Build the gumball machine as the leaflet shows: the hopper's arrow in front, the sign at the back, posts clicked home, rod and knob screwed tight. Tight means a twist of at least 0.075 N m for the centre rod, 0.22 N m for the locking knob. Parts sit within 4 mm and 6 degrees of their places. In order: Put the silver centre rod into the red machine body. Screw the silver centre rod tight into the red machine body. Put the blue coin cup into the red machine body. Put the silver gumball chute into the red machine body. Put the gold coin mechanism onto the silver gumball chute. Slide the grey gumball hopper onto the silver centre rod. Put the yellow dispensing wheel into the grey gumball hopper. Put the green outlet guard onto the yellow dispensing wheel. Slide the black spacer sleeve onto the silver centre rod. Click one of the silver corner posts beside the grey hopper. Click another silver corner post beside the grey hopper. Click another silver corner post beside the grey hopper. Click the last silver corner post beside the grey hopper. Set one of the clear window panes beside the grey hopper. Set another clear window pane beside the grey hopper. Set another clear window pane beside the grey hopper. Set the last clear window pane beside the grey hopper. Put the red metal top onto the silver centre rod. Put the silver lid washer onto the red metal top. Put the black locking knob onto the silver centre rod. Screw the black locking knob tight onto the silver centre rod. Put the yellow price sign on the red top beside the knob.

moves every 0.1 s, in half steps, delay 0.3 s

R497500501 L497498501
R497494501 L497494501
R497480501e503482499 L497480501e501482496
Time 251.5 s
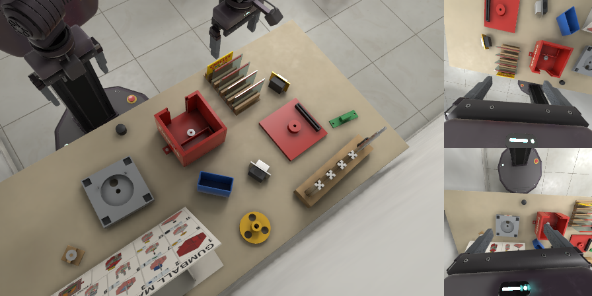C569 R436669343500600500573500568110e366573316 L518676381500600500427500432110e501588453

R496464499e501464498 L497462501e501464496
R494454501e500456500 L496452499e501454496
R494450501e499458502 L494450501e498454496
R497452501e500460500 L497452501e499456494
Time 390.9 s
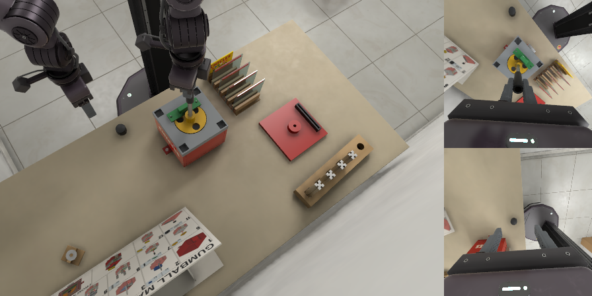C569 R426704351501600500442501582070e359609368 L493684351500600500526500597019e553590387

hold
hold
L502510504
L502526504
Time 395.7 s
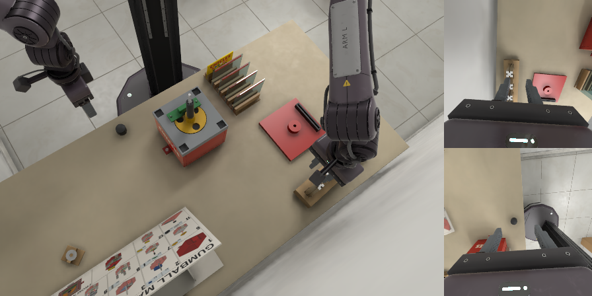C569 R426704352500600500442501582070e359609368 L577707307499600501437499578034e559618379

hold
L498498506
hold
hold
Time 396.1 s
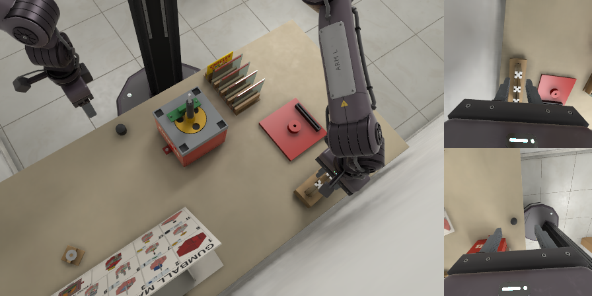C569 R426703352500600500442501582070e359609368 L580712305500600500436500577034e556622376

hold
hold
L496498507
hold
L497498508
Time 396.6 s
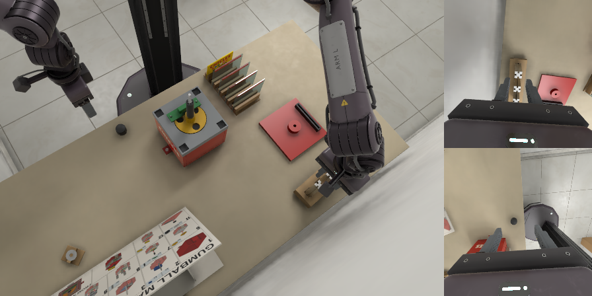C569 R426704351500600500442500582070e359609368 L580712305500600500436500577034e556622376

hold
hold
L499510504
L498526503
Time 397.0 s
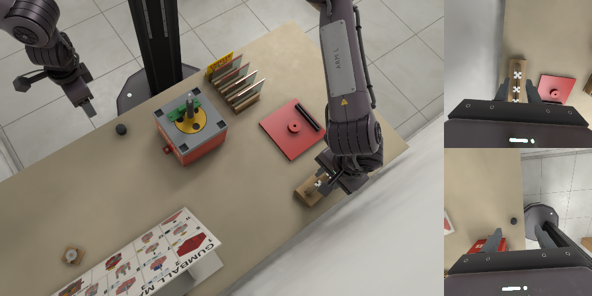C569 R426704352500600500442501582070e359609368 L579712306500600500436500577034e557622377

L498542503500498500500
L499552504
L498554506
L498548506
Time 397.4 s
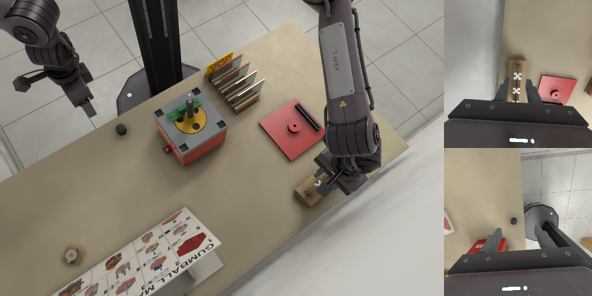C569 R426704352500600500442501582070e359609368 L579716305500600500436500577034e556626376

L497536505
L497524505
L498510506
hold
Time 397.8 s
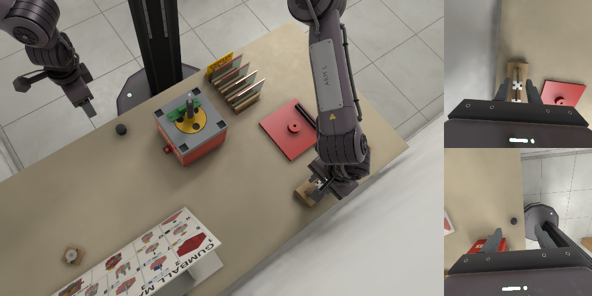C569 R426704352500600500442500582070e359609368 L579727305499600500436499577034e553634375

hold
L498496506498500499466
hold
L498498506500500500500
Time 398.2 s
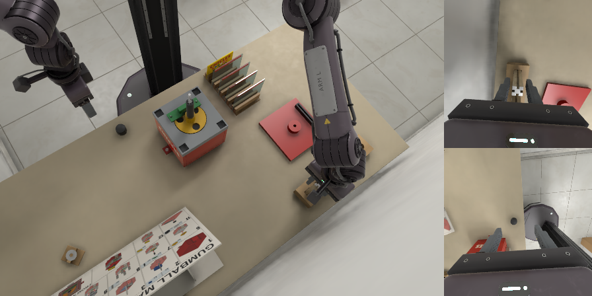C569 R426704352500600500442501582070e359609368 L579730305500600500436500577034e553635374

hold
hold
hold
hold
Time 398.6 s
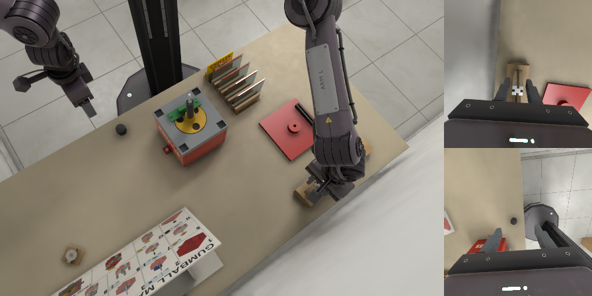C569 R426703352500600500442501582070e359609368 L579730305500600500436500577028e553635375

hold
hold
hold
L500496507
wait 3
L498484506
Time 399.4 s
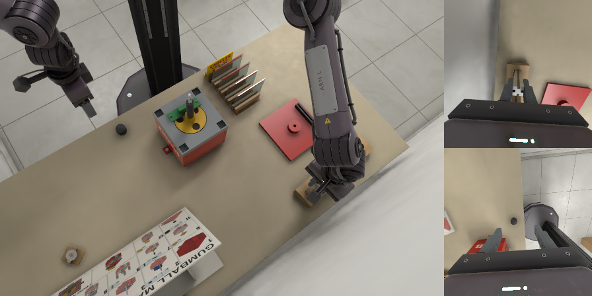C569 R426704352500600500442501582070e359609368 L579730305500600500436500577019e553635375

L496468507
L491456506
L480450508e506478502
L452454511
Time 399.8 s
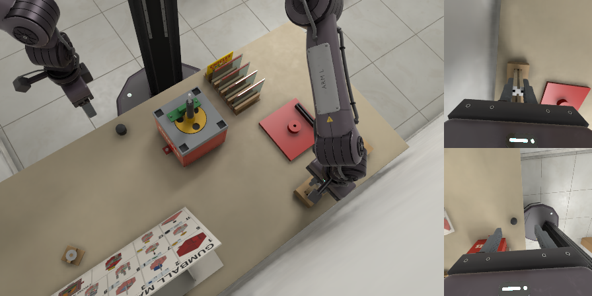C569 R426704351500600500442500582070e359609368 L579727305500600500436500577019e555632375

L419460513
L402464514500502500500
L399470514
L401474518502502501500e492478497
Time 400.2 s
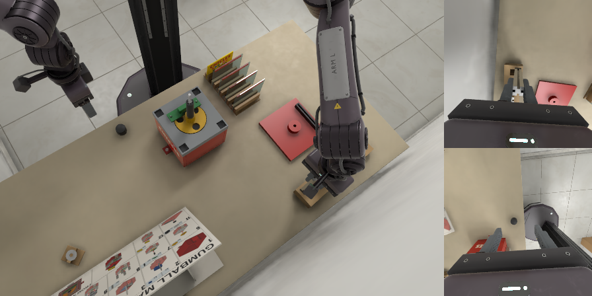C569 R426704352500600500442500582070e359609368 L569717306500600500436500577019e560624378

L401474523e488474497
L400472527500502500500e489478498
L404472532500502500500
L406470536
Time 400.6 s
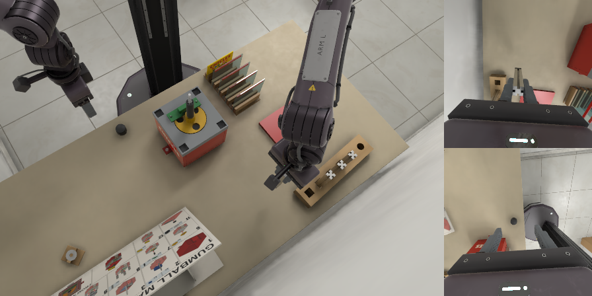C569 R426704351500600500442500582070e359609368 L547711309500600500437500578019e561618380

L408472540501502503500e482470495
L409474543501504503500e474464492
L410474545500504500500e475476491
L411474547e471476490
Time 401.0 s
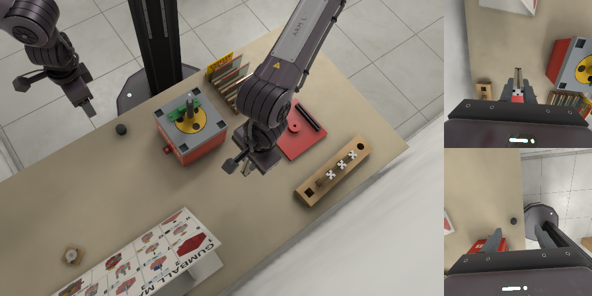C569 R426703352501600500442501582070e359609368 L525705317500600500438500578019e559613380

L413472548500502500500e467468492
L416472554e469476492
L416472557502502501500e467476492
L421474560e462466496
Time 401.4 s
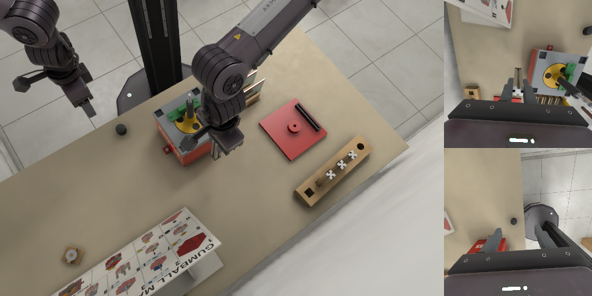C569 R426704352501600500442500582070e359609368 L505699326500600499440501580019e553606378

L423474564500502500500
L427474569499504502500
L431480572e466480497
L436500568e456478494
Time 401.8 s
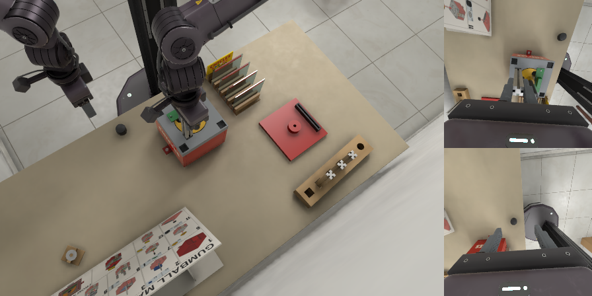C569 R426704352501600500442500582070e359609368 L487694339500600500441501581019e546600377

L446522560e456498487
L468532537
L487534516
L501522503
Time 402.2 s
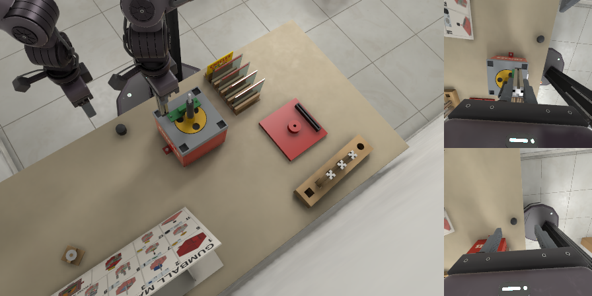C569 R426703352501600500442501582070e359609368 L472694353500600499442501581019e538597376

hold
L502498504
hold
hold
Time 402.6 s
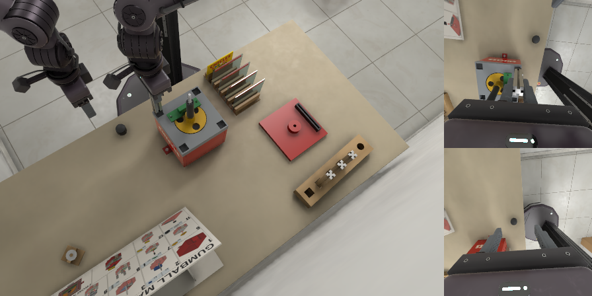C569 R426704351501600500442500582070e359609368 L471699355499600500442500581019e537600374

hold
L503500499
L507500497
hold
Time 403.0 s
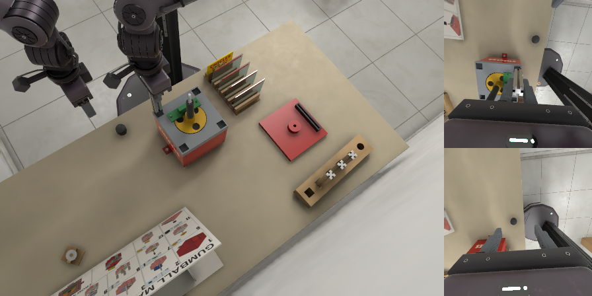C569 R426704352501600500442501582070e359609368 L470699355500600499442500581019e536600374

hold
L501500503
L501506503
L502514504
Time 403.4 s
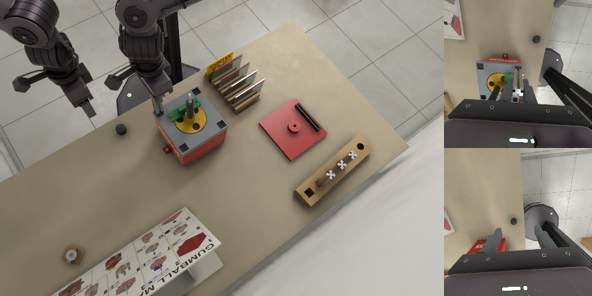C569 R426704351501600500442501582070e359609368 L471699354499600499442500581019e537600374

L502516504
L501516503
L502514501
L502512504
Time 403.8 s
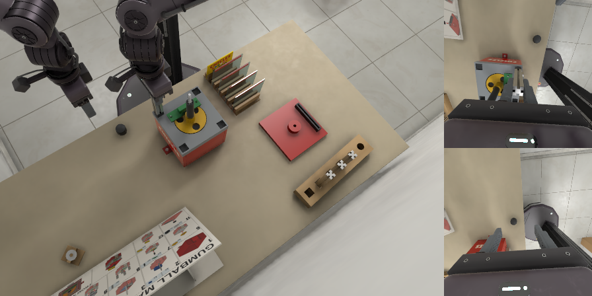C569 R426704352501600500442501582070e359609368 L471702355500600500442500581019e536601374

L502506504
hold
hold
L502508501
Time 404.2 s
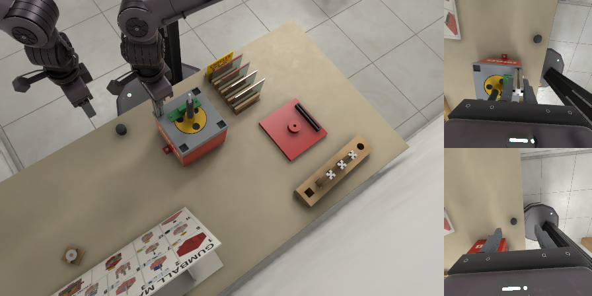C569 R426704352501600500442501582070e359609368 L471704355500600499442500581019e536603373

L502516501
L502522501
L503526502
hold
L503526502
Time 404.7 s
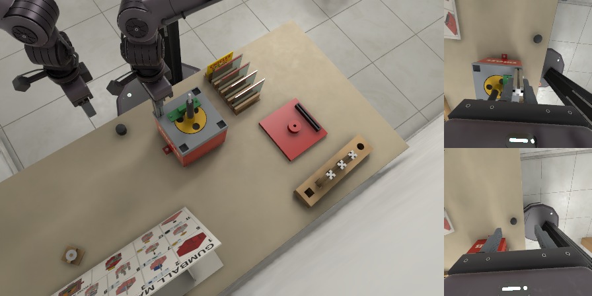C569 R426703352501600500442501582070e359609368 L471704354500600499442500581019e536603373

hold
hold
L502518504
L502508504
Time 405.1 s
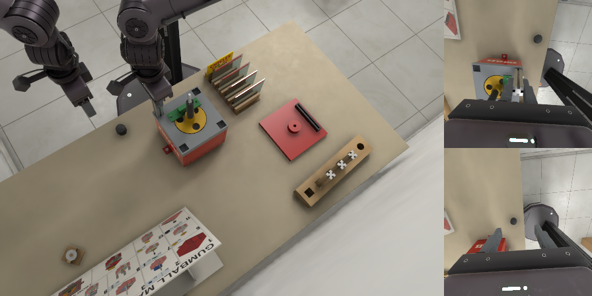C569 R426704352501600500442501582070e359609368 L471704354500600500442500581019e536603372

L502500504
L502494504
L502492504
hold
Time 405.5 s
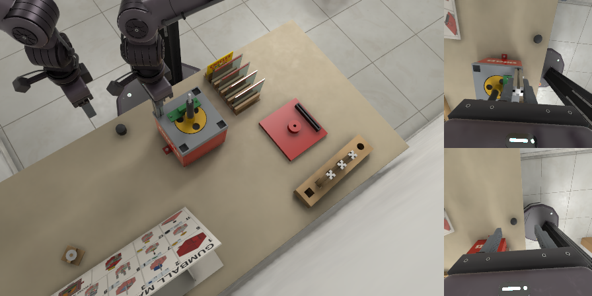C569 R426704351501600500442500582070e359609368 L471704354500600500442500581019e536603373

hold
hold
L501500503
L501504503501500498511
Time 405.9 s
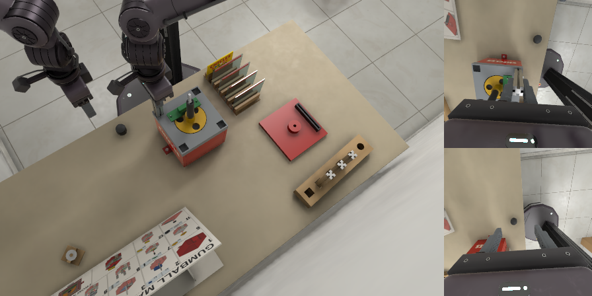C569 R426703352501600500442501582070e359609368 L471704354499600499442500581019e537603373

hold
hold
L503500502500500500500
hold
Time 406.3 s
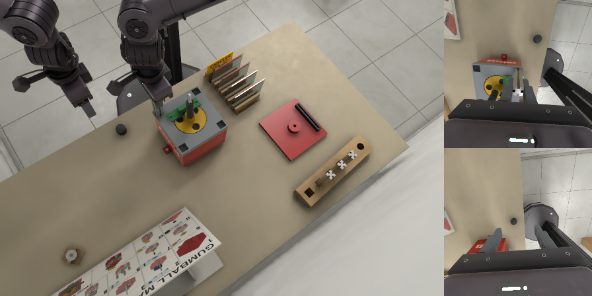C569 R426703352501600500442501582070e359609368 L471704354500600500442500581019e536603373

hold
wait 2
L502484504e499488504
L502468504500500500504e503478509
L503456502e504476512
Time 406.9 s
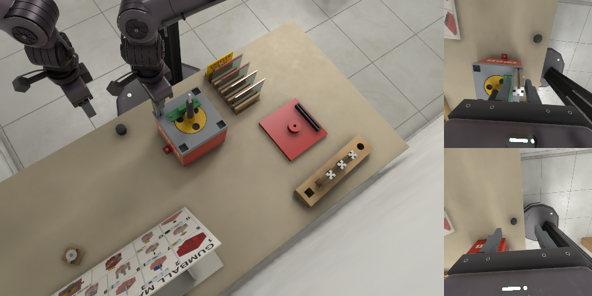C569 R426704352501600500442501582070e359609368 L471704354500600500442500581030e536603373

L508450498
L534462474
L562482450
L580498438500498500500
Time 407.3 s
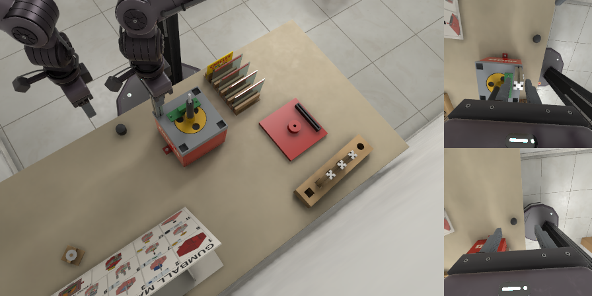C569 R426704352501600500442501582070e359609368 L471697354500600500442500581031e537598375

L584506436
L586510440e531502511
L587510445500498500500e528502512
L588508451e528506512
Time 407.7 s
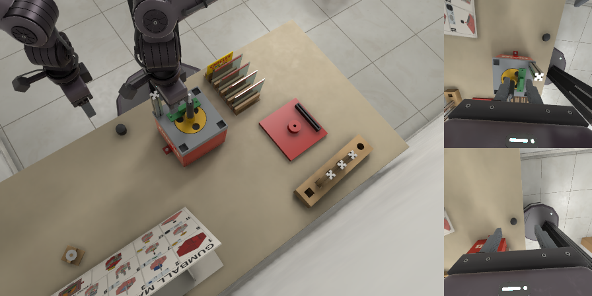C569 R426704351501600500442501582070e359609368 L485694343500600500441500581034e546598379

L593510454498498499500e528510509
L597510456498498499500e525508509
L596512461500498500500
L597510463500498500500e526524505
